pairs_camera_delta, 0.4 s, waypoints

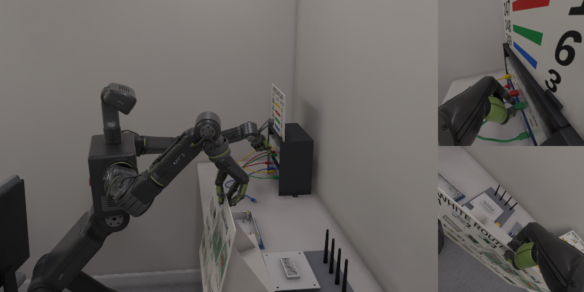R 19 148 1226, -25 93 26, 95 18 27, 0, tips 15 36 124, 21 49 125, 4 48 124, -12 46 120, -28 48 109. L 247 33 2160, 56 75 36, 11 37 -92, 0, tips 11 -35 124, 16 -54 126, 6 -44 66, -10 -40 59, -21 -41 53. Base. Camera 905, -2 -95 -32

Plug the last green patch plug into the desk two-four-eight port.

R: position x=+2 y=+0 z=+0 rotation rx=-0.4 ry=+0.2 rz=+0.3 thumb thumb_x=-1 thumb_y=+27 thumb_z=-12 index index_x=-2 index_y=-18 index_z=-9 middle middle_x=+1 middle_y=-4 middle_z=-2 ring ring_x=+1 ring_y=-4 ring_z=-2 little little_x=+0 little_y=+0 little_z=+0 | L: position x=+10 y=+4 z=-2 rotation rx=-0.4 ry=+1.0 rz=-0.2 thumb thumb_x=+5 thumb_y=-12 thumb_z=-3 index index_x=+2 index_y=+15 index_z=-5 middle middle_x=+0 middle_y=+0 middle_z=+0 ring ring_x=+0 ring_y=-2 ring_z=+0 little little_x=+0 little_y=+1 little_z=+1 | base forward=+1 left=+0 turn_left=-0.1
